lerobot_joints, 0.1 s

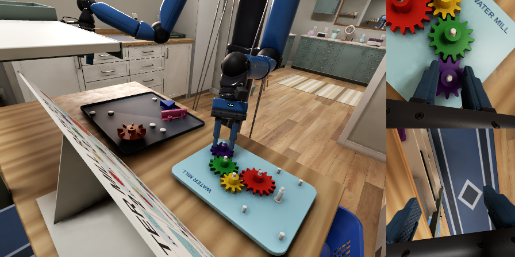R joints 34 17 96 1 -102 151, 489 -489 121, 17 -9 -98, -10 -99 7, 94. L joints 4 -5 106 -14 -73 -151, 501 302 53, 44 27 -86, 53 -85 0, 35. Torso joints 781. Camera 938 516 377, -69 -51 -51, -64 76 9
{"right_j1.pos": 34.4, "right_j2.pos": 17.3, "right_j3.pos": 95.8, "right_j4.pos": 1.4, "right_j5.pos": -102.4, "right_j6.pos": 151.3, "right_grip.pos": 100, "left_j1.pos": 4.4, "left_j2.pos": -5.1, "left_j3.pos": 106.0, "left_j4.pos": -14.4, "left_j5.pos": -73.1, "left_j6.pos": -151.5, "left_grip.pos": 37, "t1.pos": 781.1}

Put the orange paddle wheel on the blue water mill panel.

{"right_j1.pos": 34.4, "right_j2.pos": 17.4, "right_j3.pos": 95.7, "right_j4.pos": 1.4, "right_j5.pos": -102.4, "right_j6.pos": 151.3, "right_grip.pos": 100, "left_j1.pos": 3.8, "left_j2.pos": -4.7, "left_j3.pos": 108.5, "left_j4.pos": -14.3, "left_j5.pos": -76.0, "left_j6.pos": -152.1, "left_grip.pos": 37, "t1.pos": 781.1}
